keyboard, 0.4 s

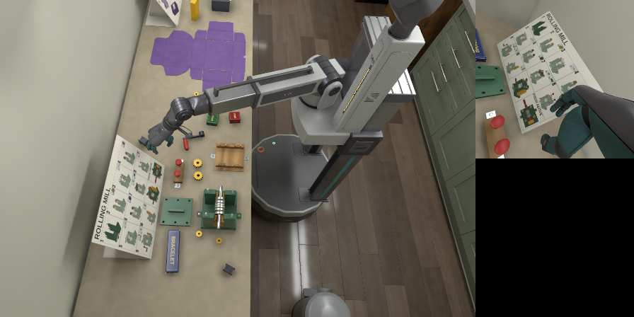R -238 1175 663, -3 99 10, -86 3 -50, 43, tips 15 19 122, 24 77 123, 7 76 123, -9 31 78, -18 32 70. Base. Camera 1370, 6 88 47, 100 -6 0

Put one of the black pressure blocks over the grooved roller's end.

> a47 f29 w49 k2 q9 l1
